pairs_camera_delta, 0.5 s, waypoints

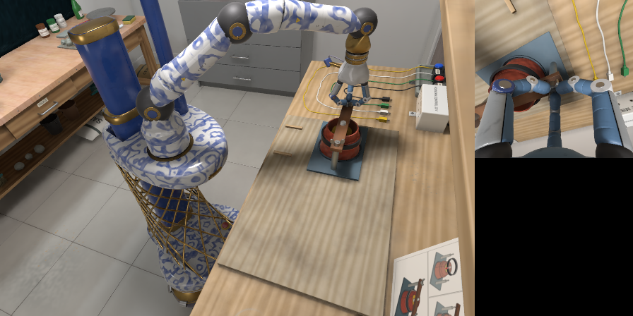R 350 -170 971, 11 71 70, 97 -23 7, 11, tips 0 -15 130, 11 6 130, -9 8 130. Base. Camera 1572, -12 -71 -70

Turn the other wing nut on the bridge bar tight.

position x=+1 y=+2 z=+0 rotation rx=+7.1 ry=+44.8 rz=+43.8 grip=-11 thumb thumb_x=+0 thumb_y=+6 thumb_z=-3 index index_x=-9 index_y=-5 index_z=-6 middle middle_x=+7 middle_y=-6 middle_z=-6 | base forward=+0 left=+0 turn_left=+0.0
